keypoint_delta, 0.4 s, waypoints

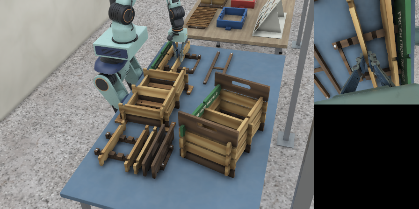R 54 1091 1845, 1 100 -1, -94 1 34, 11. Base. Camera 1944, -4 61 79, 100 7 0

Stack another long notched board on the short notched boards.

R500475498490500503511500496
